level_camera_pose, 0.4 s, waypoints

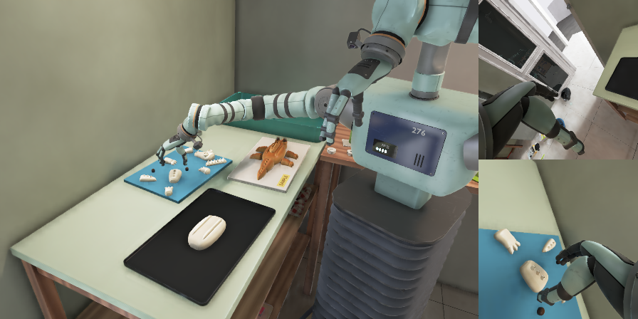R -214 539 976, 0 98 21, -100 0 0, 62, tips 13 2 105, 18 76 105, 3 76 105. L 177 208 502, 0 100 0, 74 0 67, 81, tips 13 10 103, 18 -89 104, 3 -90 105. Base. Camera 1474, 1 47 88, 100 -2 0
R447635494500598521400500500062t500500500i500500500m500500500 L544552376500600500574500567081t500500500i500500500m500500500 B500500500

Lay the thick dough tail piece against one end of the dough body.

R446647494500598521400500499062
